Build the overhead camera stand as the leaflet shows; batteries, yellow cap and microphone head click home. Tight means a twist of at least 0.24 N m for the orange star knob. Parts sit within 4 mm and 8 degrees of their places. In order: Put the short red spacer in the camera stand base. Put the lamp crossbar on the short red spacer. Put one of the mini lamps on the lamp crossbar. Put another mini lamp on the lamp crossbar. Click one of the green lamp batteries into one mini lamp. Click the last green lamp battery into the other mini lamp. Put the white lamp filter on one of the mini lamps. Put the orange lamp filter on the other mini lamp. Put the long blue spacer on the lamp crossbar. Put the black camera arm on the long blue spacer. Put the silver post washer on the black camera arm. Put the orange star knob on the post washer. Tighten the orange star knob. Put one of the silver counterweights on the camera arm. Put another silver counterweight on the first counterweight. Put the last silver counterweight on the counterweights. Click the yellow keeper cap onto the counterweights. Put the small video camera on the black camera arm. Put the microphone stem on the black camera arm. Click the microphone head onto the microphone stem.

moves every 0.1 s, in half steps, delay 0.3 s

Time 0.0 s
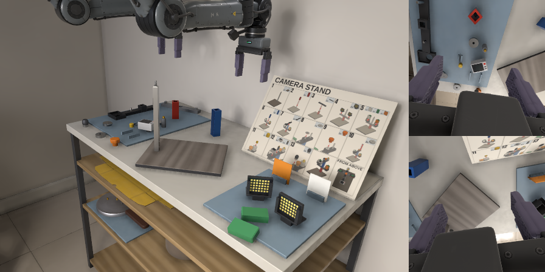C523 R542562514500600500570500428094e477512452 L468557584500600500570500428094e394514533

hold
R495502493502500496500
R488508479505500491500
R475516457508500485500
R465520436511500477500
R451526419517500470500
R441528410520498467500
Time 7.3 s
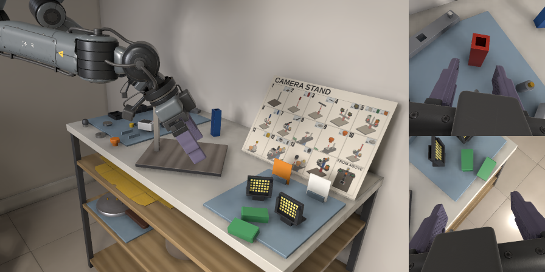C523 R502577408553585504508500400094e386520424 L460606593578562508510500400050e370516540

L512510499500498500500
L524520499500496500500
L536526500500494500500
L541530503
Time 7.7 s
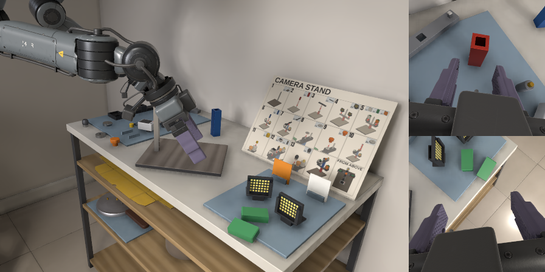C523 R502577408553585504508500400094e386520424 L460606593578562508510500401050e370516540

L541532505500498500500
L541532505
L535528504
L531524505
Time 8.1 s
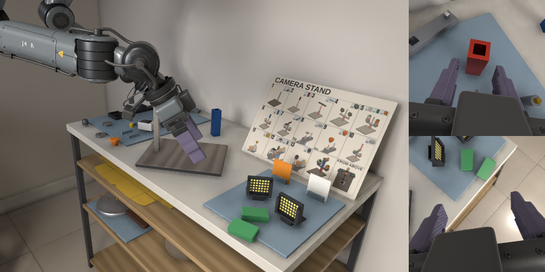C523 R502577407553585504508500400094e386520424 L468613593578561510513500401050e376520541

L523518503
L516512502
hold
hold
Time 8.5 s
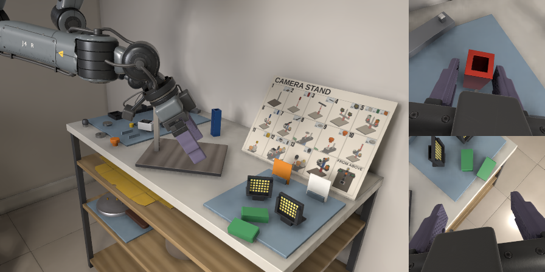C523 R502577407553585504508500400094e386520424 L475618594578561511513500401050e385523545

L500500500500500500460
L500500500500500500460
L500500500500500500460
L500500500500500500460
L500500500500500500466
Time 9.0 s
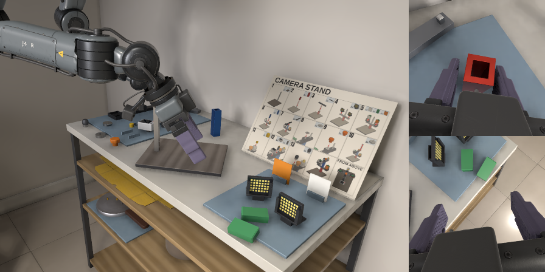C523 R502577407553585504508500400094e386520424 L477620594578561511513500401050e387524546

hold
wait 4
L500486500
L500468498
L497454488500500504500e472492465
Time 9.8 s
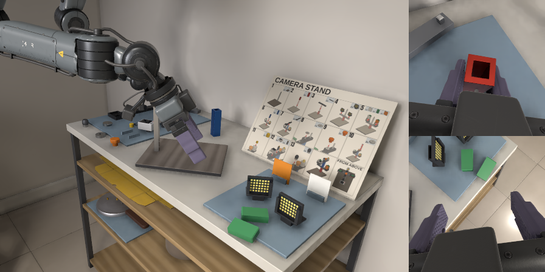C523 R502577407553585504508500400094e386520424 L477620594578561511513500401034e387524546

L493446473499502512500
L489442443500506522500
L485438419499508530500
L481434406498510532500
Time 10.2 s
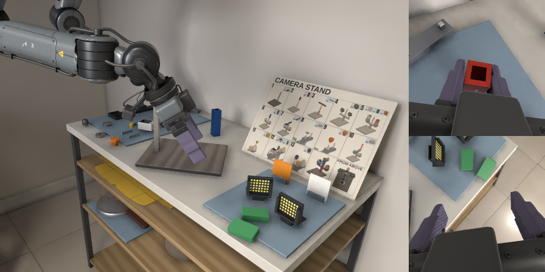C523 R502577408553585504508500400094e386520424 L477613593577563511513500401035e383523542

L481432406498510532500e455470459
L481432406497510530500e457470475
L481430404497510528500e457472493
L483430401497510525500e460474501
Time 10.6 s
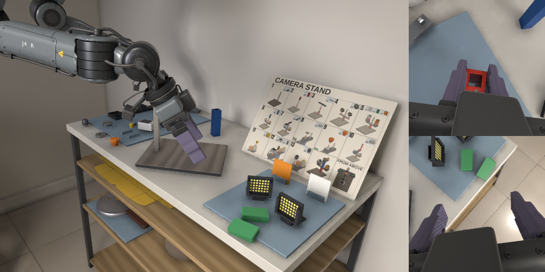C523 R502577407553585504508500400094e386520424 L473600577563578506508502400030e373518529

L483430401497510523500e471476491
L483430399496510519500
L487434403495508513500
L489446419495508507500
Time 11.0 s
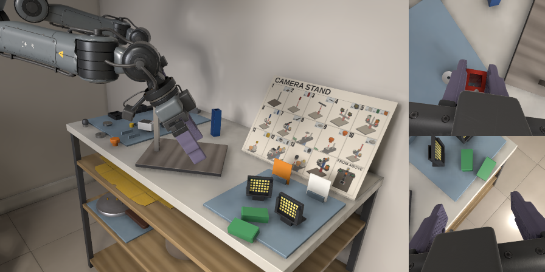C523 R502577407553585504508500400094e386520424 L469584556545589501500501400030e363511526

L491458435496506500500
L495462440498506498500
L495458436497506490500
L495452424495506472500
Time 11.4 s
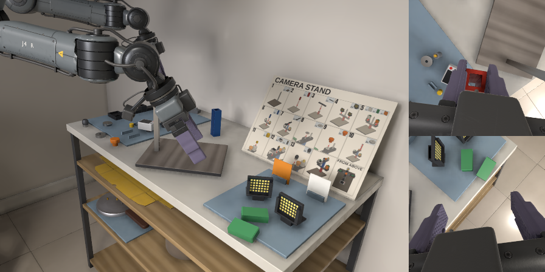C523 R502577407553585504508500400094e386520424 L466571537536593496495498400030e357506529

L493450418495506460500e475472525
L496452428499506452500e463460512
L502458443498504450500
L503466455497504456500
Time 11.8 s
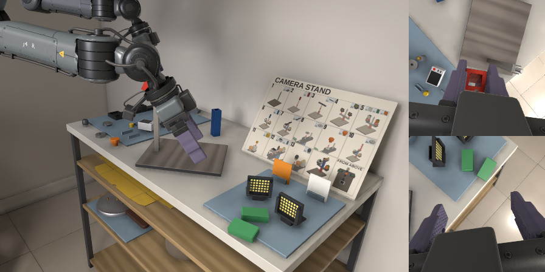C523 R502577408553585504508500400094e386520424 L465560521545589491489496401030e357506554

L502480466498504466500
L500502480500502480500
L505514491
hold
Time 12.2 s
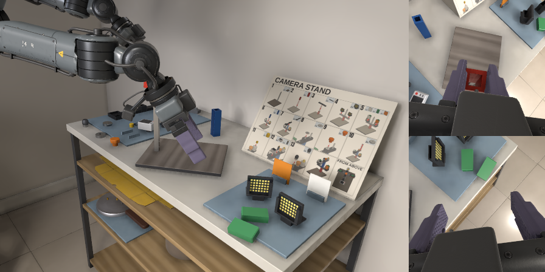C523 R502577408553585504508500400094e386520424 L464551508572568488485499401030e350498557

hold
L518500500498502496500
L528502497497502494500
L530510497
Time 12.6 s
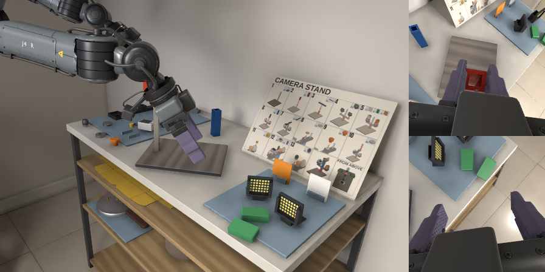C523 R502577407553585504508500400094e386520424 L463552505577563488484501401030e350497558

L524520499499500494500
L520522500
L518524500
L514522500
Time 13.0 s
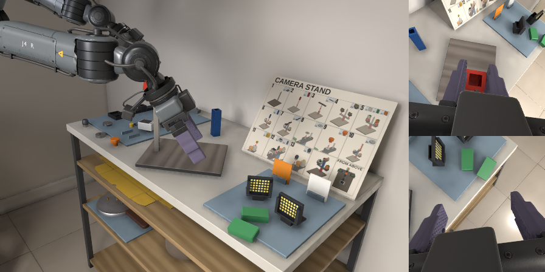C523 R502577408553585504508500400094e386520424 L466553505577562487483500401030e352500558

L518520500
L520518500
L522516500
hold
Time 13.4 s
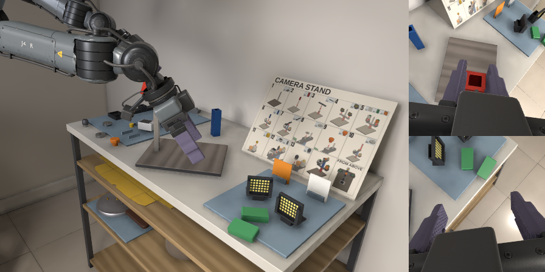C523 R501577408553585504508500400094e386520424 L466558505578561486483500401030e353501559

hold
hold
L524494499
L524482501
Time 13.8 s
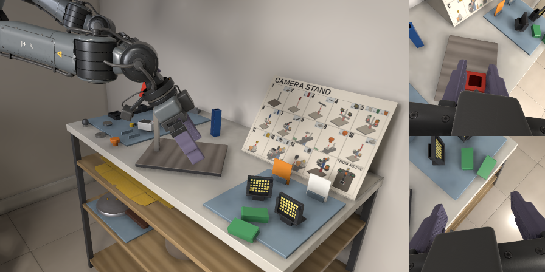C523 R501578408553585504508500400094e386520424 L466560505578562486483500402030e353501559

L524468501
L518466498
L505470491
L492480483
L479488476
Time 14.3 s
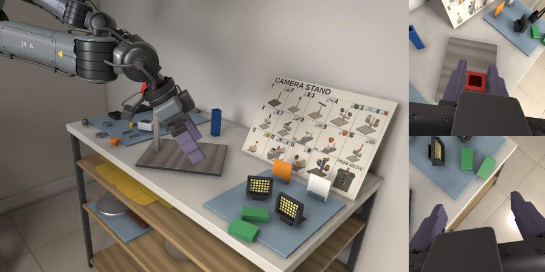C523 R502577408553585504508500400094e386520424 L467556505578561486483500402030e353501558

L473490475
L475492477e489490491
L480494480e498498498
L489498489
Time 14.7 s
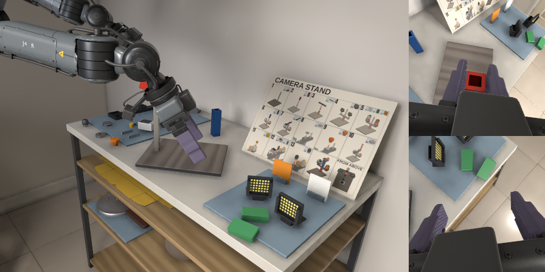C523 R502577407553585504508500400094e386520424 L465551501579560486483500401030e350499555

hold
hold
hold
L504488504500500496500
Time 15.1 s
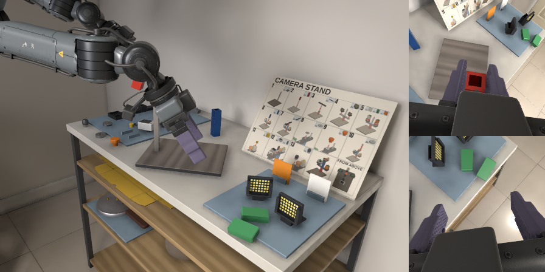C523 R502577407553585504508500400094e386520424 L461550497579560487483500401030e349498554

L509476507497500490500
L511466511496500486500e512502535
L514464515498500482500e522508550
L520470518498500478500e524506552
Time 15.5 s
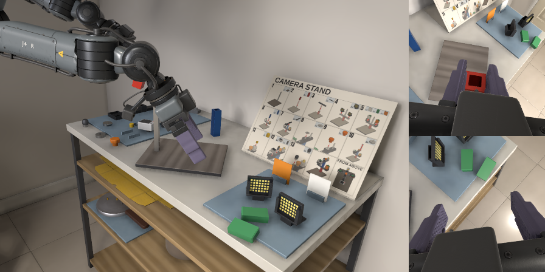C523 R502577407553585504508500400094e386520424 L462548498580558486483500401030e349497555

L521482522495500474500e521502546
L520492520495500474500
L516496516496500478500
L511496511496500486500
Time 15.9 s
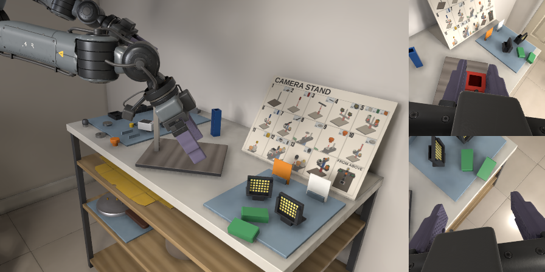C523 R502577407553585504508500400094e386520424 L465542501588545485483500401030e352498564

L507498509499500492500
L504500504499500494500
L502500500500500498500
hold
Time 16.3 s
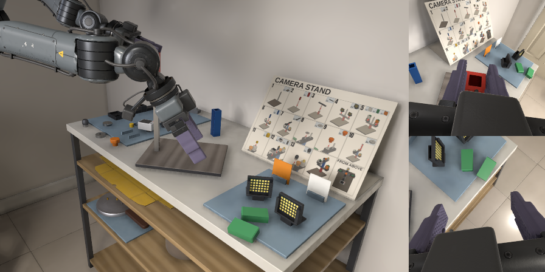C523 R502577407553585504508500400094e386520424 L468541504593532484483499401030e356499570

hold
L496510500
L494520501
L496526500
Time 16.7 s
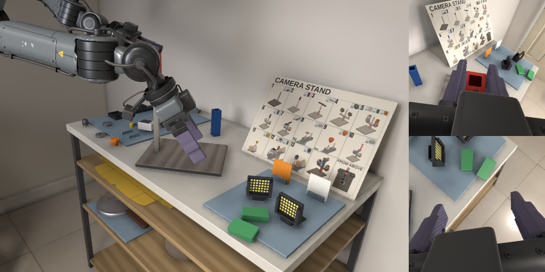C523 R502577407553585504508500400094e386520424 L469541504594531484483500401030e356499570

L498526500502498502500
L500522500
L500516498
L500512500
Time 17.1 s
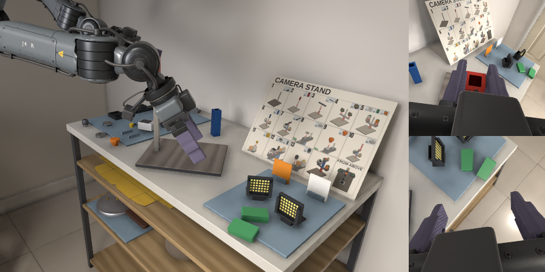C523 R502577407553585504508500400094e386520424 L468544505594531484483500401030e357499570

L500514500
L500516500500502502500
hold
hold
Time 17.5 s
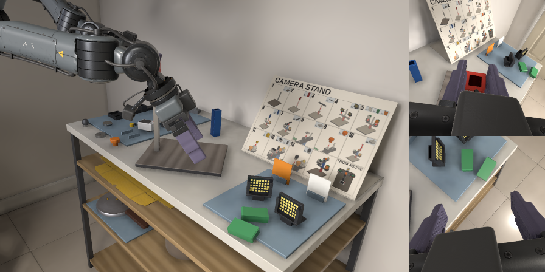C523 R502577408553585504508500400094e386520424 L468547505594531485484500401030e357500569

hold
hold
L498502500
L498508500
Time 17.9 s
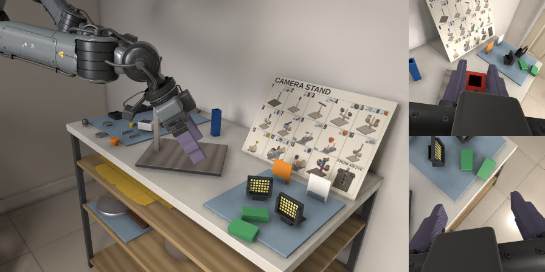C523 R502577407553585504508500400094e386520424 L468549504594531484483500401030e357501569

L500512500
L500512500
L498510500
L498510500
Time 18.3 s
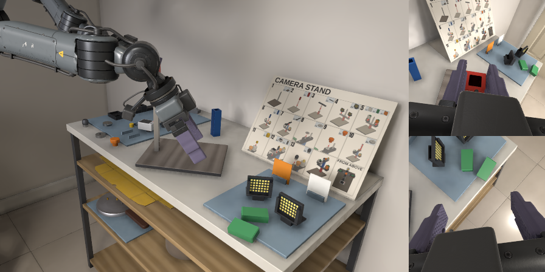C523 R502577407553585504508500400094e386520424 L468551504594531484483500401030e357501569

L498512500
L498512500
L498510500
hold
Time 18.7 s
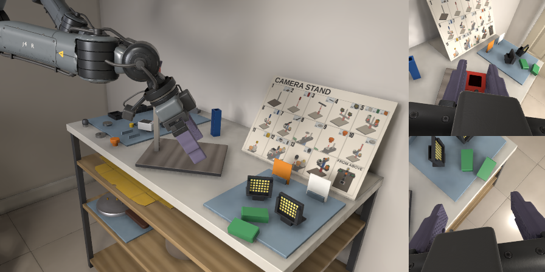C523 R502577407553585504508500400094e386520424 L468553504594531484483500401030e358502568

hold
hold
L498518500
L498536500
L498552500
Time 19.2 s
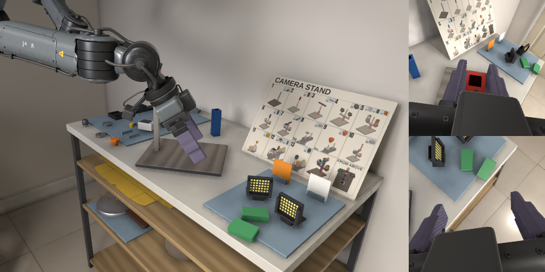C523 R502577407553585504508500400094e386520424 L468555504594531484483500401030e358502568

L498564500
L496570500
L496570500
L496570500
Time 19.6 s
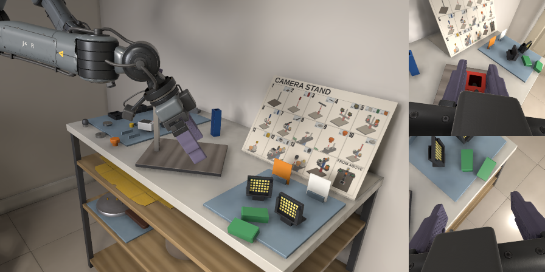C523 R502577407553585504508500400094e386520424 L468561504594531484484500401030e360504566

L496568500
L496568500
L496568500
L496568500
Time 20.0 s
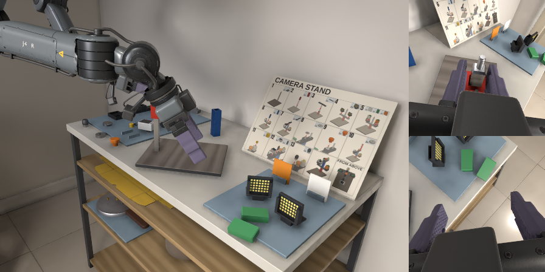C523 R502577407553585504508500400094e386520424 L468576504594531484483500401030e364509562

L496566502
L496560502
L496554500
L496540500
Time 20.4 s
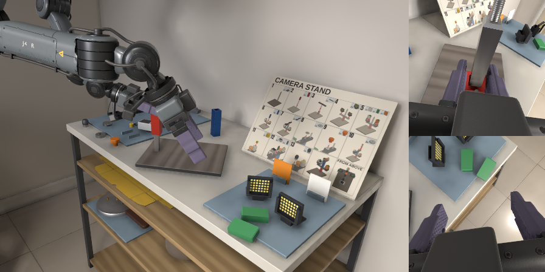C523 R502577407553585504508500400094e386520424 L468591504594531484483500401030e368514556

L496526500
L496520502
L496516502500500500512
hold
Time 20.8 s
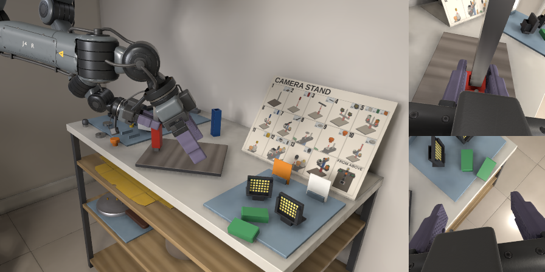C523 R502577407553585504508500400094e386520424 L468602504594531484483500401030e373518550

hold
hold
L500500500
hold
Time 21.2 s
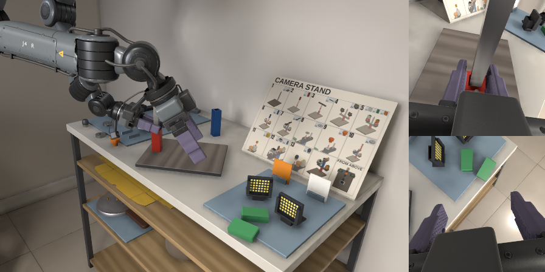C523 R502577407553585504508500400094e386520424 L468605504594531484483500401030e375519548

L500500500
L486492502
L474480505
L460468506500500502500
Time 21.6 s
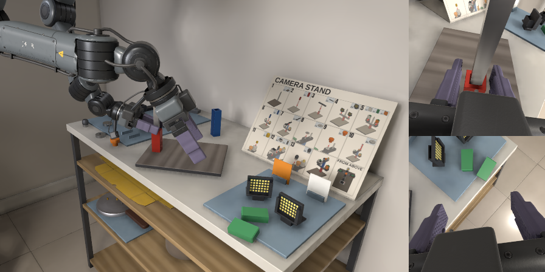C523 R502577407553585504508500400094e386520424 L468605505594531484483500401042e375519548

L451458508505500506510
L447442508514500521500e446452552
L445430510526502535500
L444424520531502545500
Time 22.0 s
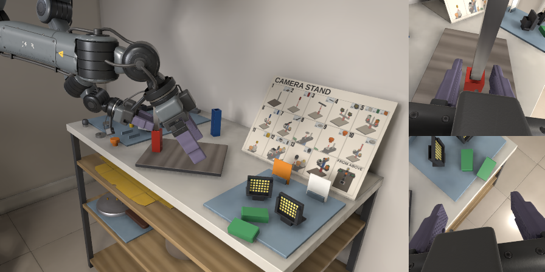C523 R502577407553585504508500400094e386520424 L463601505593532484483500401042e370516551

L445428532534502549500
L456444555532502551500
L469464580532500551500
L486492604530500549500
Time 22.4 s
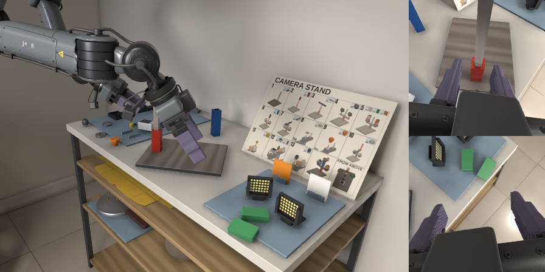C523 R502577408553585504508500400094e386520424 L451587508583556491481513403050e357503563

L499516617528500549500
L512530625525500545500
L516538625521498540500
L518540625516498536500
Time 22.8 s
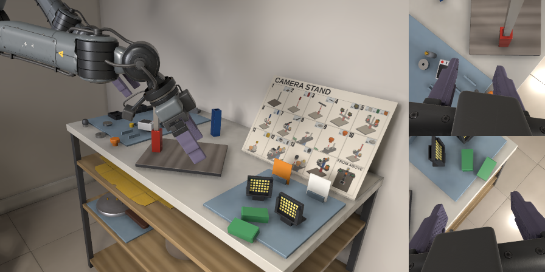C523 R502577407553585504508500400094e386520424 L443579525555583506471526408052e352495568

L520538623514498533500
L519536619509498527500e499516474
L519534611504498522500e489534425
L514534609502498520500e507554399
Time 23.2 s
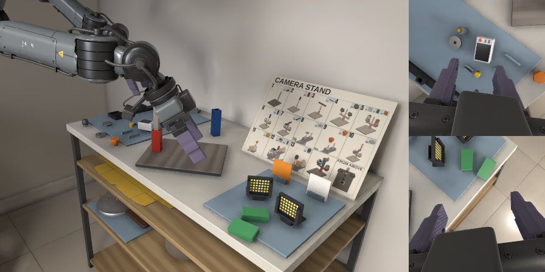C523 R502577407553585504508500400094e386520424 L445586552527594520462530412052e360499576

L519534613498500516500e539566401
L519536617494500515500e570570422
L519536619491500511500
L521536614489502509500
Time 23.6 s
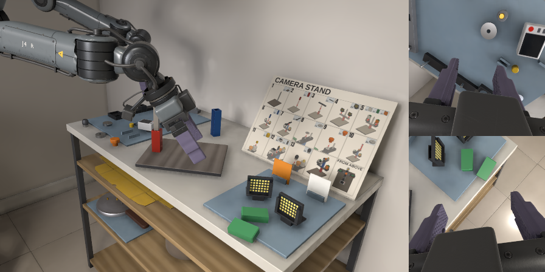C523 R502577407553585504508500400094e386520424 L449593574511596525459527413052e361506563

L523536614487502506500
L525534612484502504500
L524532608482504502500
L521528594484504500500
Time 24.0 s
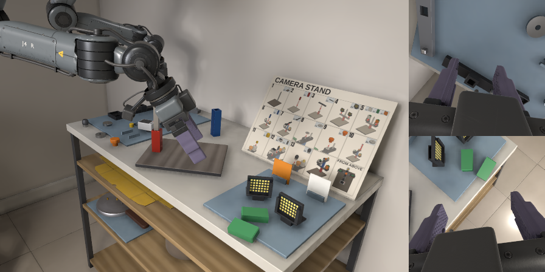C523 R502577407553585504508500400094e386520424 L454602602501598518456517412052e380521552

L517522579488502499500
L510518555490502499500
L506512538494502499500
L502506520498500500500
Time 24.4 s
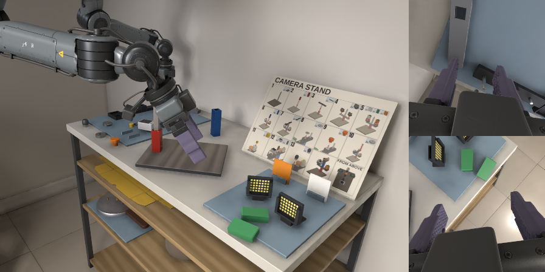C523 R502577408553585504508500400094e386520424 L459610626500600505453505412052e402524566

hold
hold
hold
L500514500
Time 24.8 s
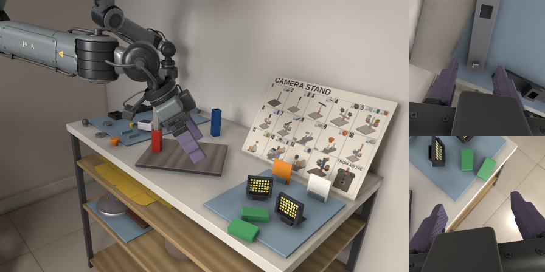C523 R502577408553585504508500400094e386520424 L461613635500600500452500412052e410521576

L500528498
L500540496
L500546498
L498544500
